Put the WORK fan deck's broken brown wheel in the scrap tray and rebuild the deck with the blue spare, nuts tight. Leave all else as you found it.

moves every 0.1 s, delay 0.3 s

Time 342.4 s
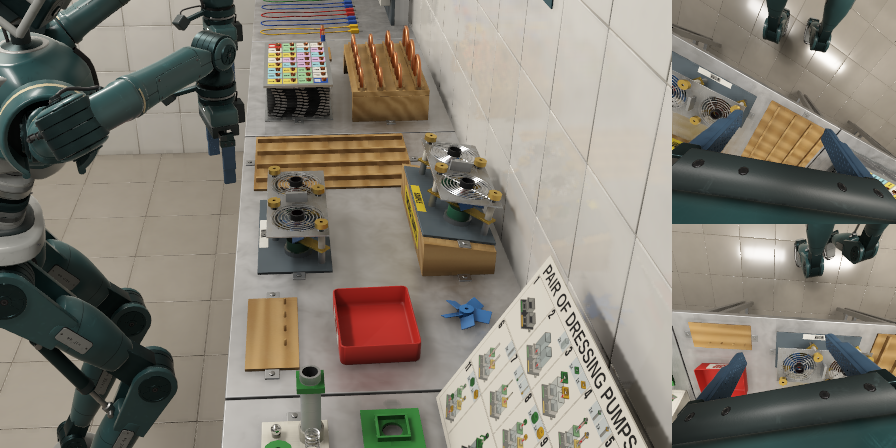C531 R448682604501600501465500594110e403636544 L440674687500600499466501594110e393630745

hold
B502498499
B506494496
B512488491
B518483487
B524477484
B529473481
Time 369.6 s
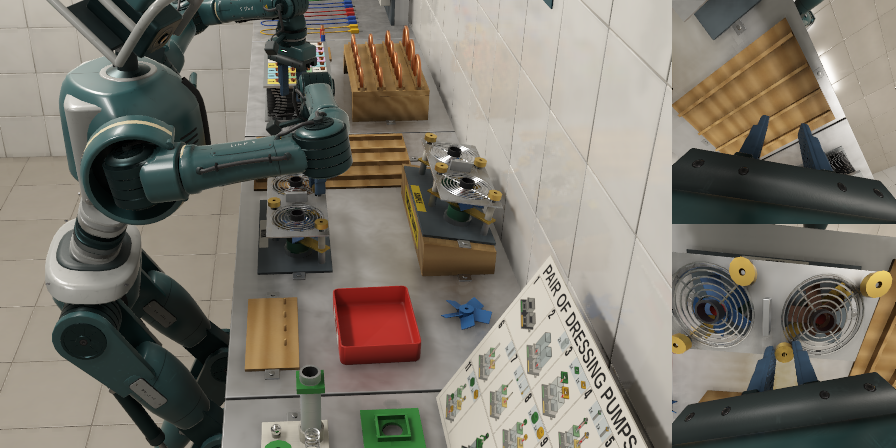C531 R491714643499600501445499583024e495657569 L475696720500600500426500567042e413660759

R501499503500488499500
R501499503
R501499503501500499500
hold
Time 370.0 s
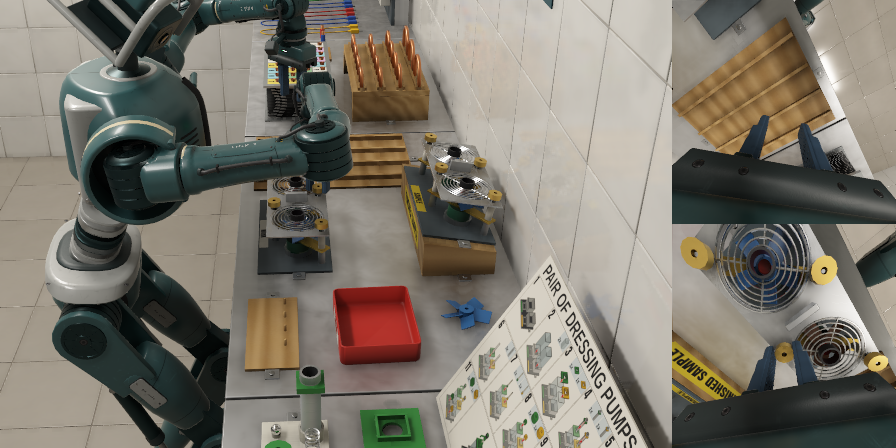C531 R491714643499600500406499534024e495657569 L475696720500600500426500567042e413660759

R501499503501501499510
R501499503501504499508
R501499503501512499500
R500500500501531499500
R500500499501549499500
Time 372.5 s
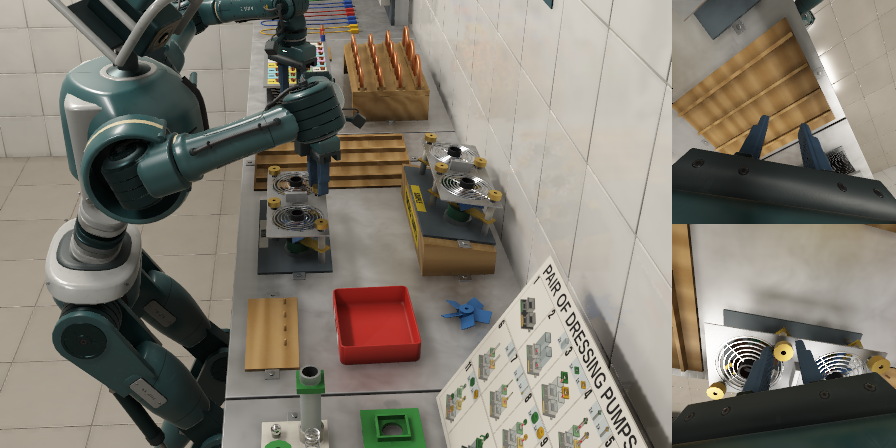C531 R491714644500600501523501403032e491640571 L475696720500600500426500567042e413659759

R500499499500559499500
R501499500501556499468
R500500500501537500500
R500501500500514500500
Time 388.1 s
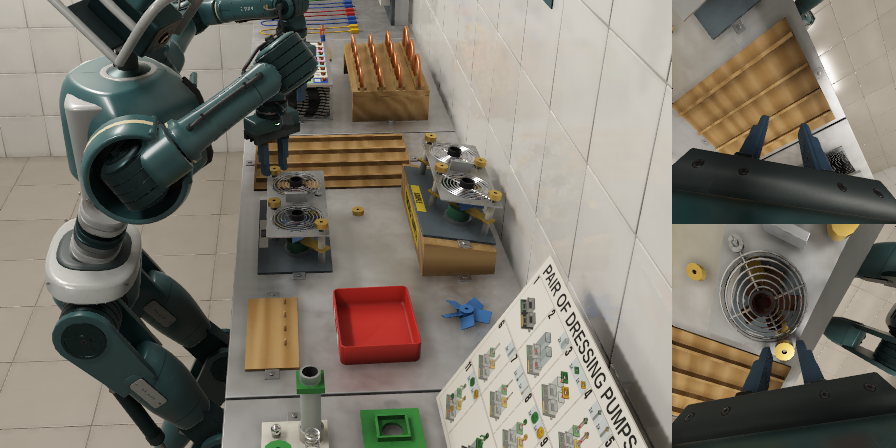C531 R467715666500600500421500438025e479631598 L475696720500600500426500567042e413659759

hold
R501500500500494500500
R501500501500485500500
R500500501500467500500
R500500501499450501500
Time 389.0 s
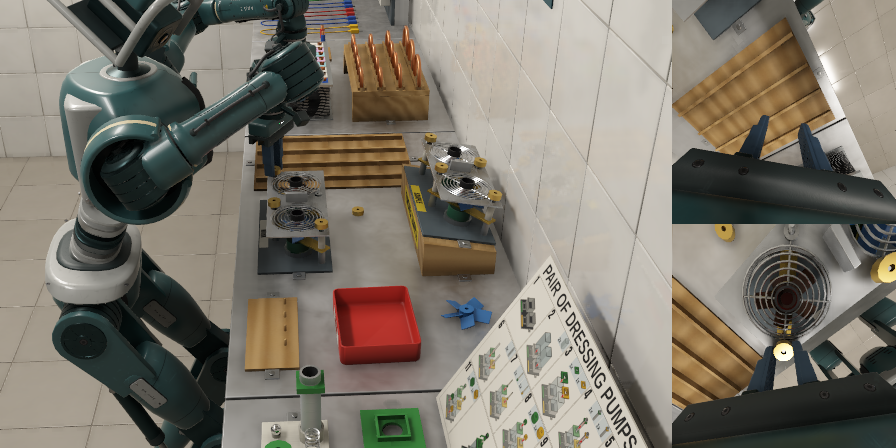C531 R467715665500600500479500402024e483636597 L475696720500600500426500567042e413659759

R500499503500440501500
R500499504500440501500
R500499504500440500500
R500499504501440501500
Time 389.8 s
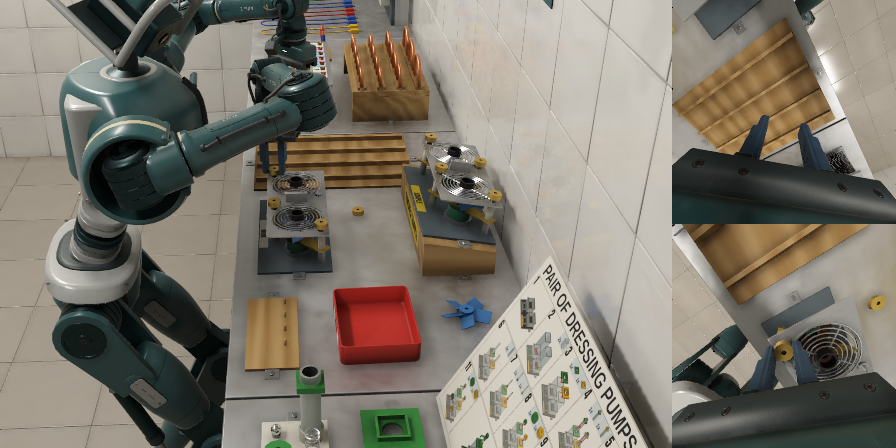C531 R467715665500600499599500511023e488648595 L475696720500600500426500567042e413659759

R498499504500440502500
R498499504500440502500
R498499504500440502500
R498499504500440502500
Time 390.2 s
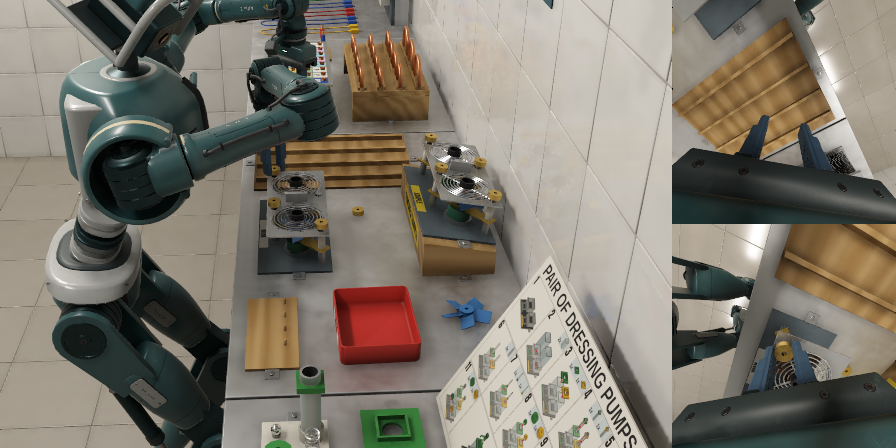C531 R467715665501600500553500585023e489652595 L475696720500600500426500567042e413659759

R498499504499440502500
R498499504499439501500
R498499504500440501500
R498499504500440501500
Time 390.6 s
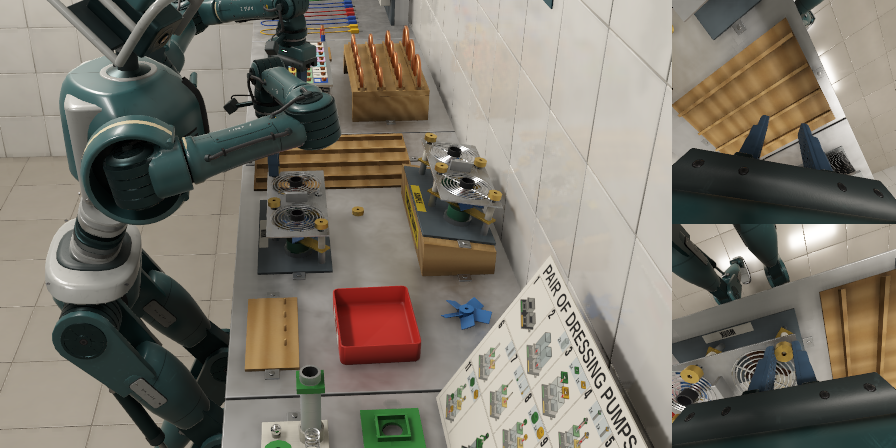C531 R467715665500600500478500598023e490656595 L475696720500600500426500567042e413659759

R498499504499440501500
R498498505500444501500
R498499505500464501500
hold
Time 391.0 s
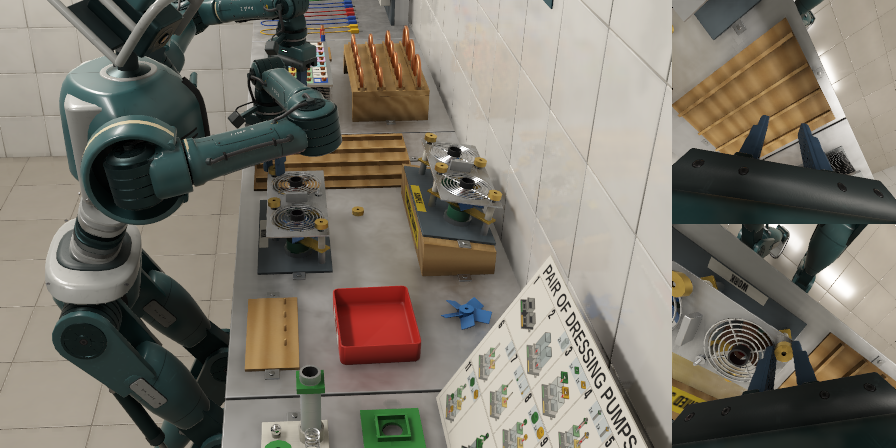C531 R467715665500600500410500544023e491659595 L475696720500600500426500567042e413659759

R498499505501497500500
hold
R498499505502500500510
R498499505502504500509
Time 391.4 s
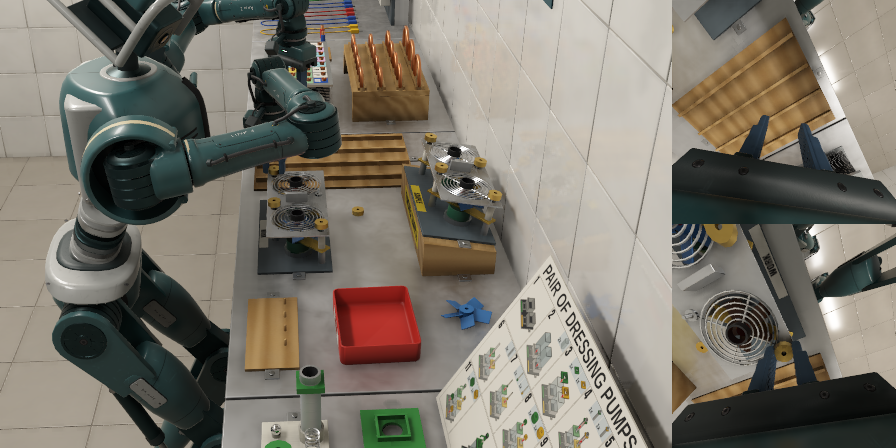C531 R467715665500600499401500514023e491659595 L475696720500600500426500567042e413659759

R499499502500511500500
R500499499500529500500
R500500499501548499500
R500500499501557499500
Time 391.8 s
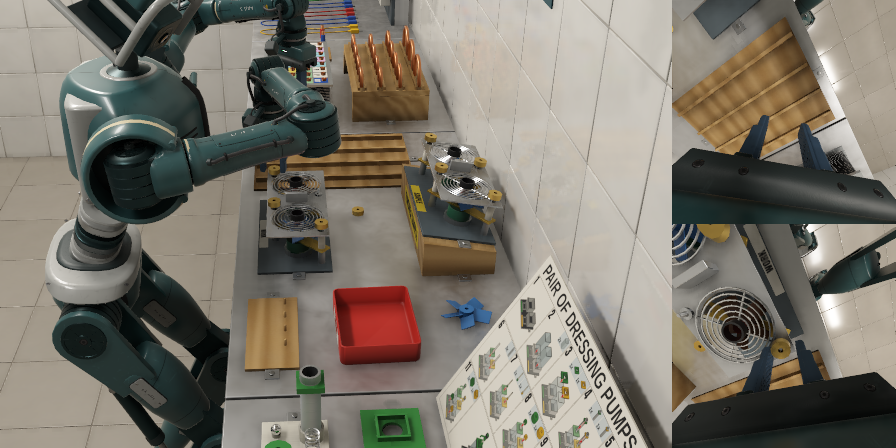C531 R467715666500600500404500527032e491659596 L475696720500600500426500567042e413659759

R500500500501559500500
R499500500501558500500e499491499
R499500500501558500500
R499500500501559499500
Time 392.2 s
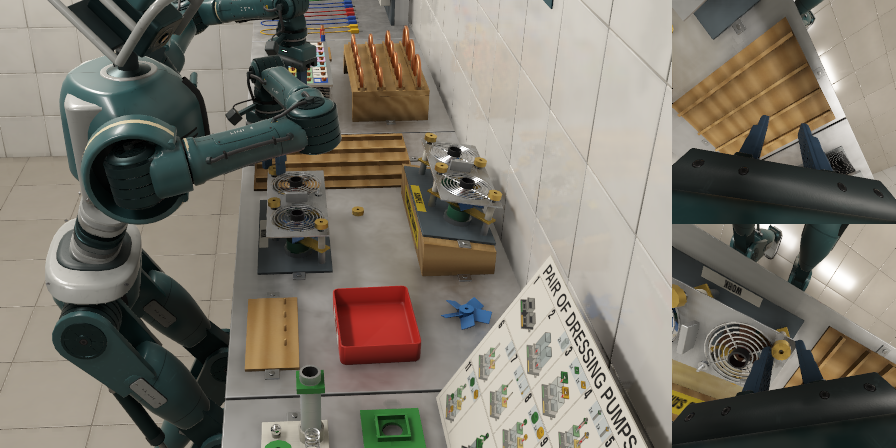C531 R467715666500600500447500585032e490657595 L475696720500600500426500567042e413659759

R500500500501559499500
R500500500501559500500
R501500500501558500500
R501500499501558499500
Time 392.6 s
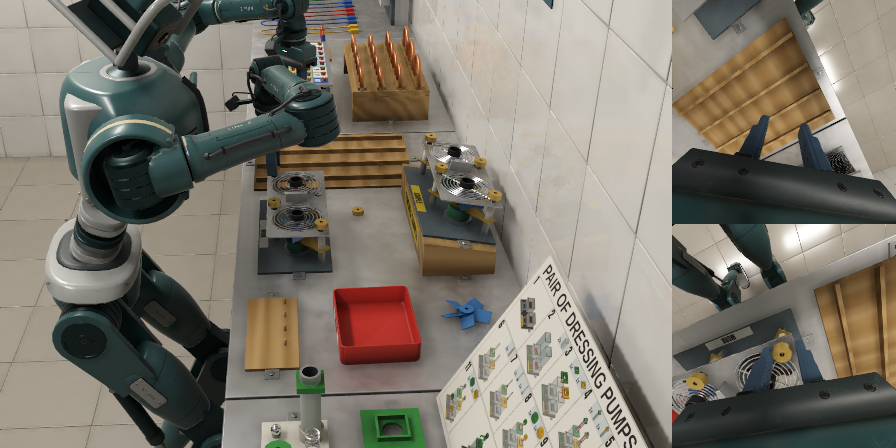C531 R467715666500600500532500595032e490654595 L475696720500600500426500567042e413659759

R501500499501558499500
R501500499501559499500e497488500
R501500499501559499500
R500501500501558500500
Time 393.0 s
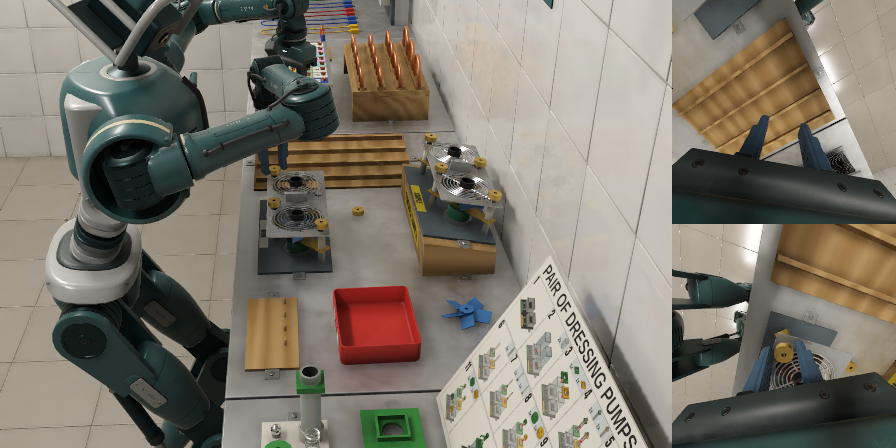C531 R467715666500600500593500536032e489651595 L475696720500600500426500567042e413659759

R500500500501558500500
R500500500501558499500
R500500499500559499500e494485502
R500500499501559500500
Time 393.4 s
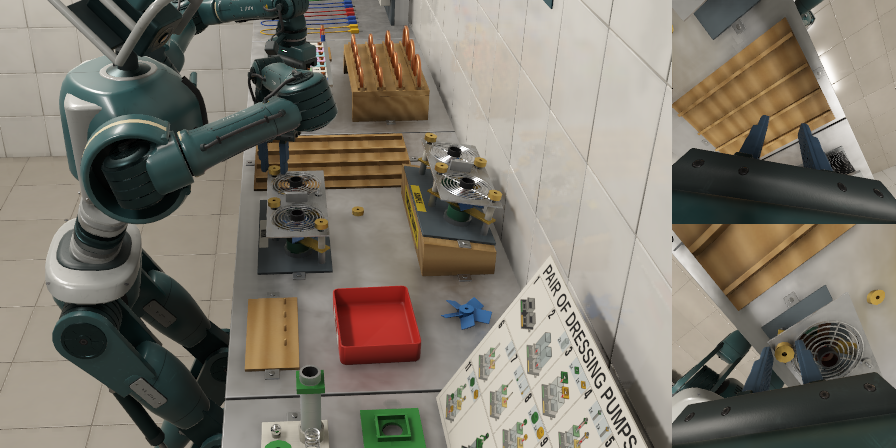C531 R467715665500600500580500441032e488646595 L475696720500600500426500567042e413659759

R501500500501558499500
R501500499500558499500
R500500499500558499500
R500500500501559499500
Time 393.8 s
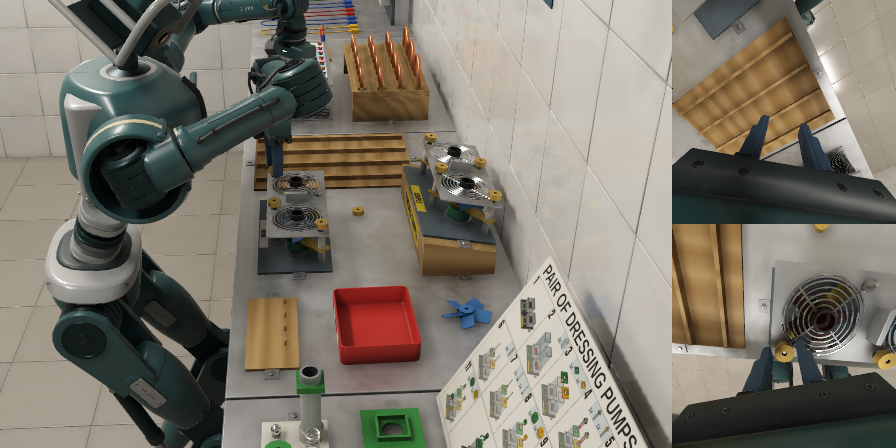C531 R467715665500600501516501401032e485640596 L475696720500600500426500567042e413659759

R500500500501555500468
R501500499501536500500
R501500500500514500500
R501500501500498500500
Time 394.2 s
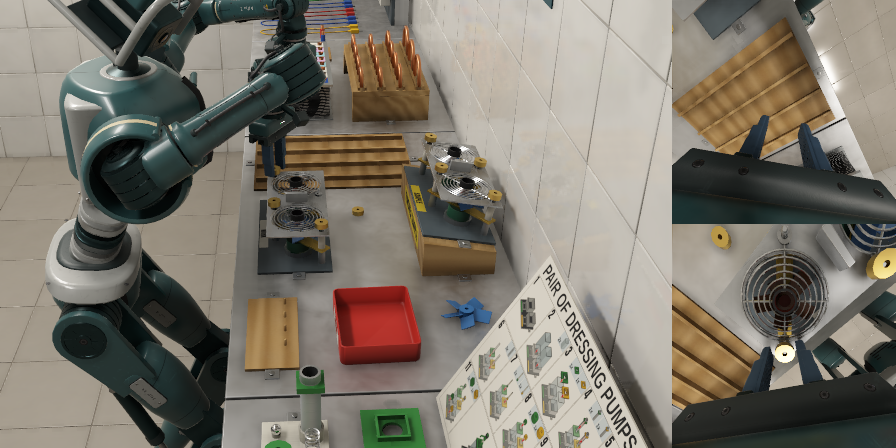C531 R467715665500600500435500424029e482634597 L475696720500600500426500567042e413659759

R501500501500487500500
R501500501500467500500
R501500501500449500500
R500500501499441501500
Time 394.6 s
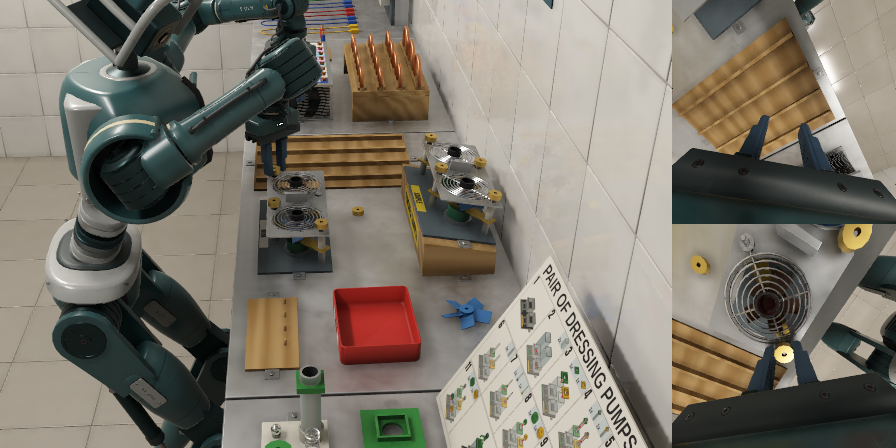C531 R467715665500600500432500427025e482633597 L475696720500600500426500567042e413659759

R500499501499441501500
R500499500499441501500
R500499500499441501500
R500499500498440501500
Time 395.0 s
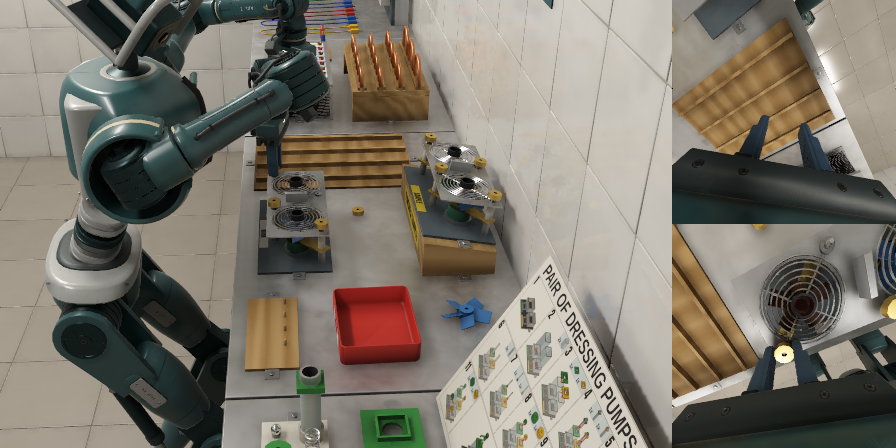C531 R468715665500600501507501400025e485639595 L475696720500600500426500567042e413659759

R500499500498441500500
R500499499499441500500
R500499499499441500500
R500499499499441500500
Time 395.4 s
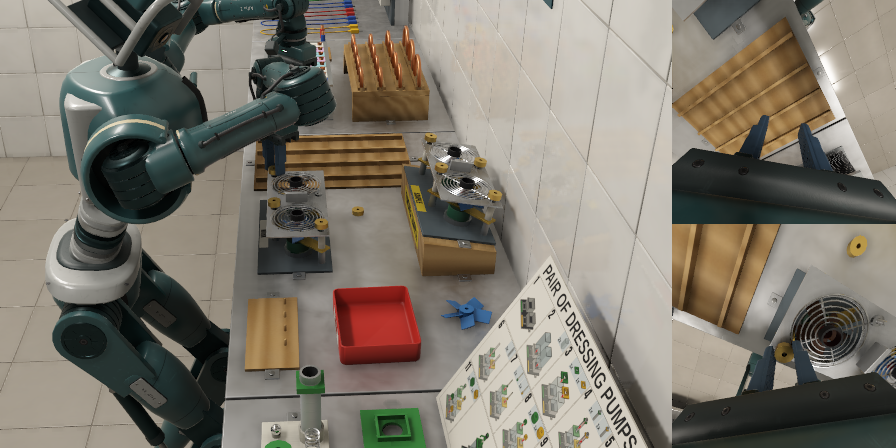C531 R467715666500600501582501443025e488646595 L475696720500600500426500567042e413659759

R501499499499441500500
R501499499498440500500
R501499499498440500500
R502499499499441501500
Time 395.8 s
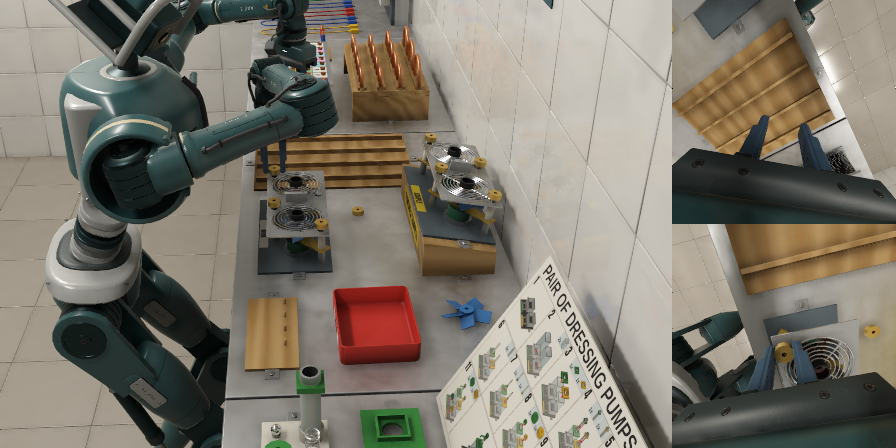C531 R467715665500600501596500529024e489650594 L475696720500600500426500567042e413659759

R502499500499441501500
R502499500499441500500
R502499500499441500500
R502499501498441500500
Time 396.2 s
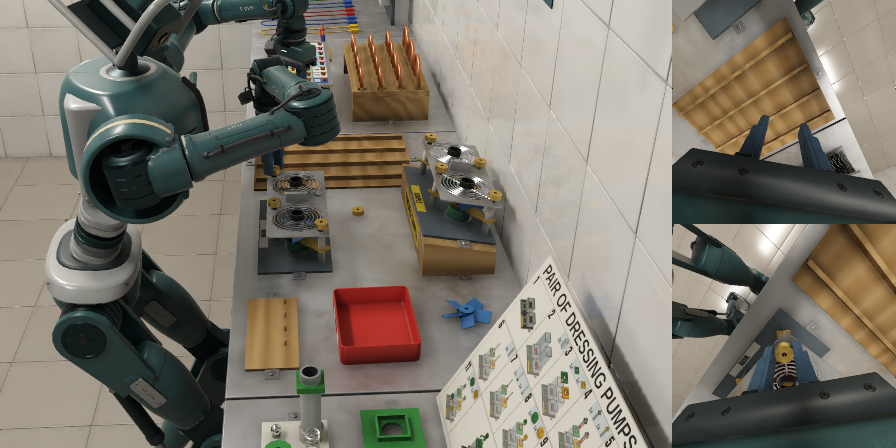C531 R467715665499600501537499593024e490655594 L475696720500600500426500567042e413659759

R502498501498441499500
R502498502499441499500
R502498502499441500500
R502498503500441500500
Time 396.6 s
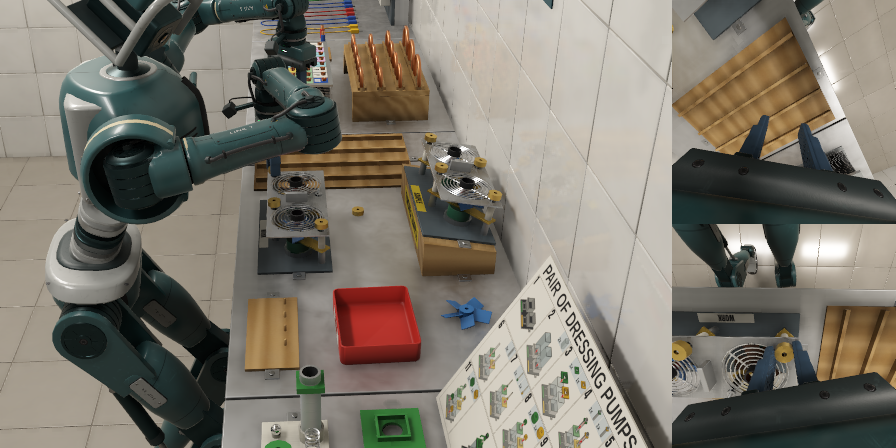C531 R467715665499600500441499581024e491658594 L475696720500600500426500567042e413659759

R502498503500445500500
R501498503501466500500
R501498503501488500500
hold
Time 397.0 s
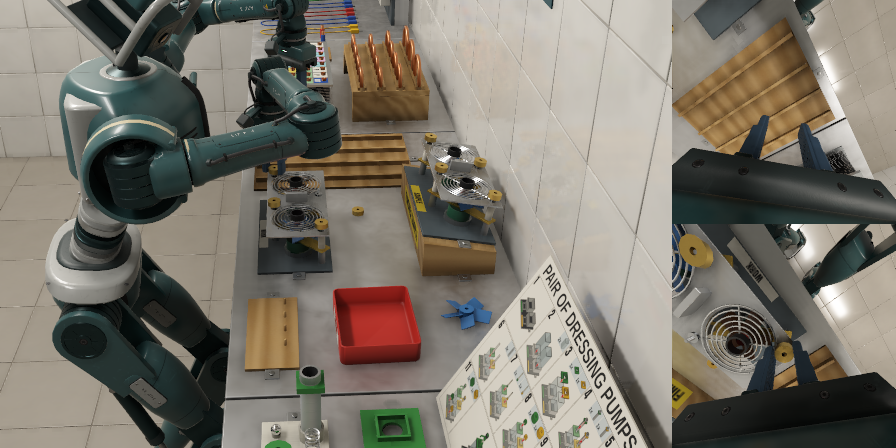C531 R467715664499600499401499512024e491660594 L475696720500600500426500567042e413659759

hold
R501498503501504499510
R501498503501511499507
R500499502501530500500
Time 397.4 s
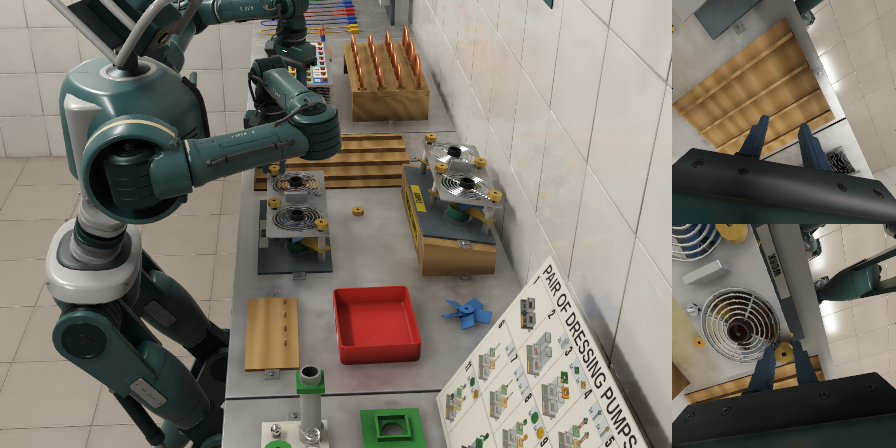C531 R467715664500600499400500508024e491660594 L475696720500600500426500567042e413659759

R499501501501550500500
R500501500501558499500
R500500500501559499500e499491499
R499500500501559500500
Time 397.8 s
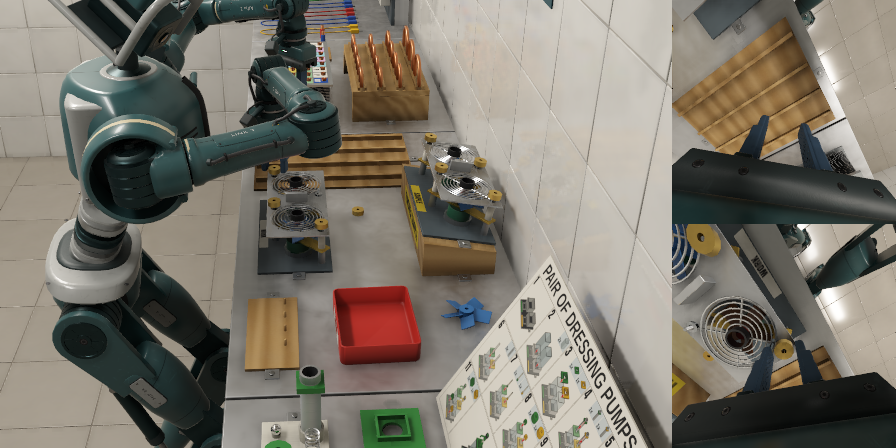C531 R468714665500600500419500559031e491659594 L475696720500600500426500567042e413659759

R500500499501559500500
R500500500501559499500
R500500500501559499500
R500500500501559500500
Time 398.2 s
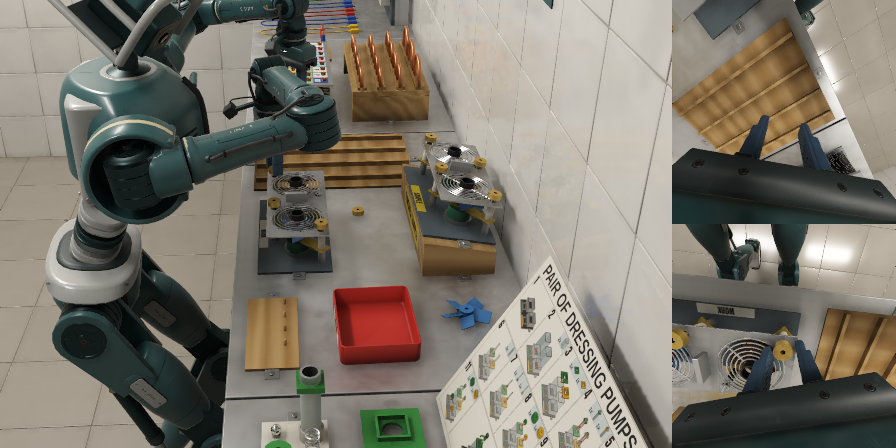C531 R468714665500600500484500599031e490656594 L475696720500600500426500567042e413659759

R500500500501559500500
R500500500501559499500e497488501
R500500500501559499500
R500500500501559500500
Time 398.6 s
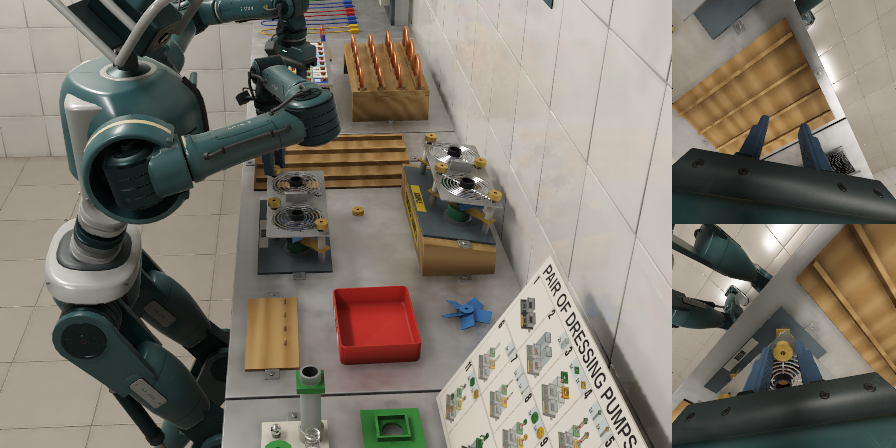C531 R467714665500600500575500567031e490653594 L475696720500600500426500567042e413659759

R500500499501559500500
R500500499501559499500
R500500500500560499500
R500500500501559500500
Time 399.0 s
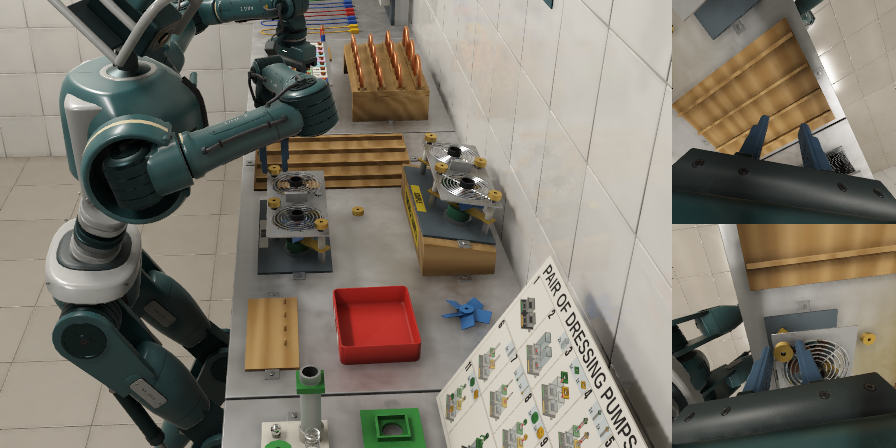C531 R467714665500600501600500495031e489648594 L475696720500600500426500567042e413659759

R501500500501559499500e495486501
R500500499501559499500
R500500500501559499500
R500500500501559500500
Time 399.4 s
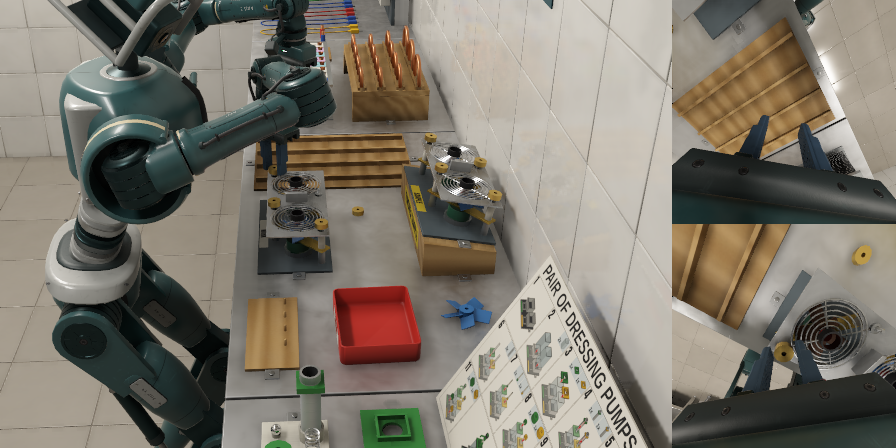C531 R468714665500600501558500419031e487643595 L475696720500600500426500567042e413659759

R500500500500559500500
R501500500500559499500
R501500499501555499468e489482503
R500500500501537500500
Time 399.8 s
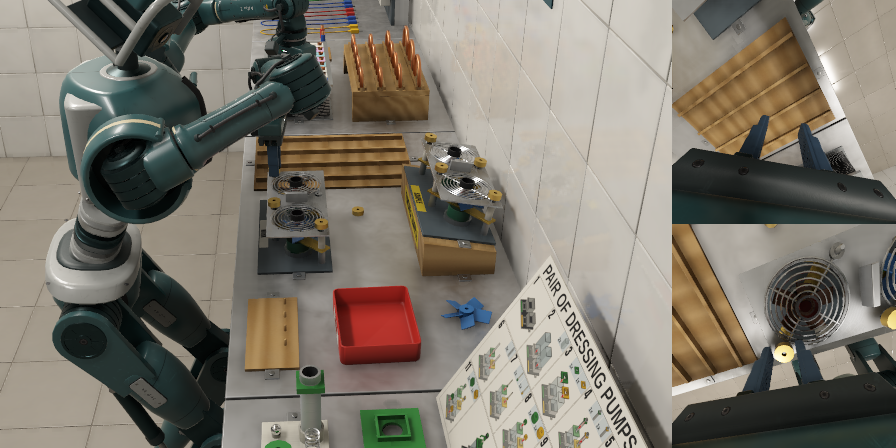C531 R467714665500600500462500407031e484637596 L475696720500600500426500567042e413659759

R500500500500515500500
R500500501500499500500
R500500501500486500500
R500499501500467501500
